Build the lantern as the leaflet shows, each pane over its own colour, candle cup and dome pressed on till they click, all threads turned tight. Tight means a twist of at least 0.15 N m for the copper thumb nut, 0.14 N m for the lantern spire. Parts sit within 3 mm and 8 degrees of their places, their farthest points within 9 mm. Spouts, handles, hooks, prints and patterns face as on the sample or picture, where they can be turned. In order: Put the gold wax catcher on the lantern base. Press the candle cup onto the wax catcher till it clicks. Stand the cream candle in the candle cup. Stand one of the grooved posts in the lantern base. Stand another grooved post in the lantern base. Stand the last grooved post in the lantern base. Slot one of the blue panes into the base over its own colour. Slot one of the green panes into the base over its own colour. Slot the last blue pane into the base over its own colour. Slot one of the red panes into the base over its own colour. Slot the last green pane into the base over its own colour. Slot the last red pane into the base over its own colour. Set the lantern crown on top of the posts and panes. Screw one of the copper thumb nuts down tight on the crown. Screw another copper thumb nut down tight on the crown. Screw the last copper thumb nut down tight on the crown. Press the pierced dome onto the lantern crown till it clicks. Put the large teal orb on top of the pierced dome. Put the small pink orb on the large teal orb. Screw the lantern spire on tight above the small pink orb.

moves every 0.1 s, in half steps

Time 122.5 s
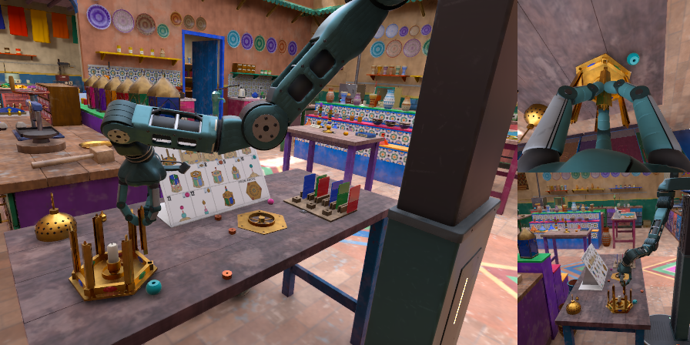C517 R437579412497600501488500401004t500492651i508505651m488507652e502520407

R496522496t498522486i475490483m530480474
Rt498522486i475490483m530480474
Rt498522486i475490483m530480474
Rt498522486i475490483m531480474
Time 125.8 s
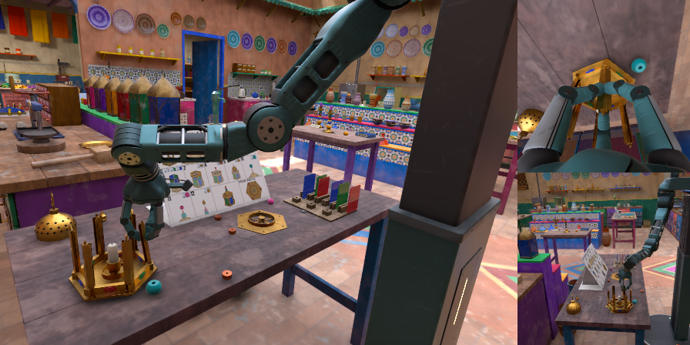C517 R438589414493600501490500401003t500494649i507504649m487508652e504521407

R508534503
R508534503
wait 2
R507536502
R507538502
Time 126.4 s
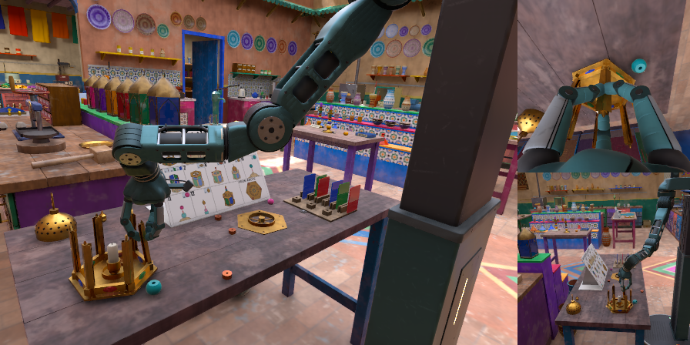C517 R438589414493600501490500401002t500495649i507504649m486508652e504521407

R507542502
R508544503
hold
R507542502
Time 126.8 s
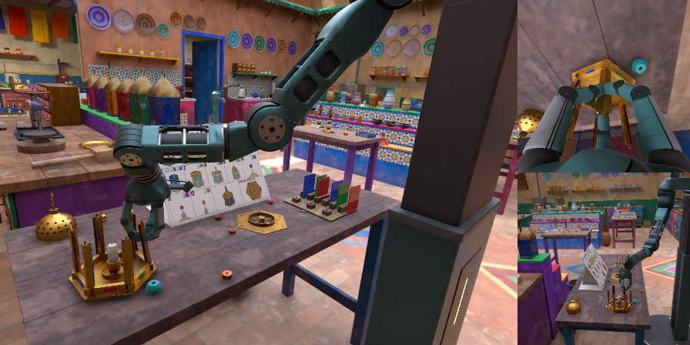C517 R438589414493600501490500400002t500496648i507504649m486508652e504521407

hold
hold
hold
R510536502
R510528502
